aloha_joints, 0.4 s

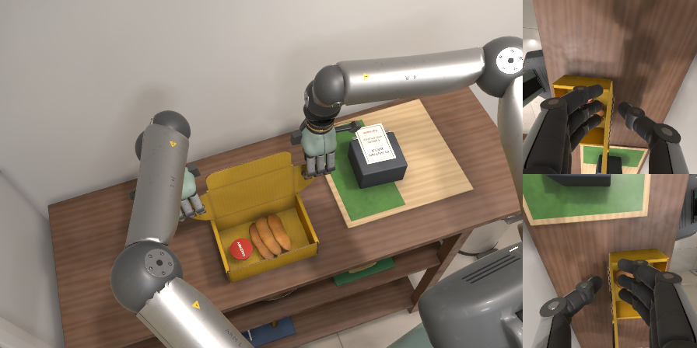R joints 119 22 -118 91 -68 27 -6, 583 -108 197, 3 8 -100, -97 26 0, 19, tips 0 -19 145, 23 19 146, 0 18 147, -23 18 146. L joints 115 18 -124 66 -73 36 -57, 654 179 194, -3 -8 -100, 97 -23 -1, 20, tips 0 20 145, 23 -18 147, 0 -18 147, -23 -18 147. Torso joints 714. Base. Camera 70 283 1226, 46 -23 -86, -54 -84 -6
[2.008, 0.314, -2.170, 1.150, -1.274, 0.634, -0.994, 0.16, 0.000, 0.020, 0.145, 0.023, -0.018, 0.147, 0.000, -0.018, 0.147, -0.023, -0.018, 0.147, 2.077, 0.383, -2.054, 1.580, -1.188, 0.468, -0.113, 0.15, 0.000, -0.019, 0.145, 0.023, 0.019, 0.146, 0.000, 0.018, 0.147, -0.023, 0.018, 0.146, 0.714, 0.000, 0.000, 0.000]

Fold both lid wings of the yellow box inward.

[1.991, 0.320, -2.165, 1.161, -1.259, 0.613, -0.982, 0.03, 0.000, 0.012, 0.145, 0.023, -0.008, 0.147, 0.000, -0.008, 0.147, -0.023, -0.008, 0.147, 2.057, 0.382, -2.055, 1.584, -1.174, 0.447, -0.105, 0.04, 0.000, -0.011, 0.145, 0.023, 0.013, 0.146, 0.000, 0.010, 0.147, -0.023, 0.012, 0.146, 0.714, 0.000, 0.000, 0.000]
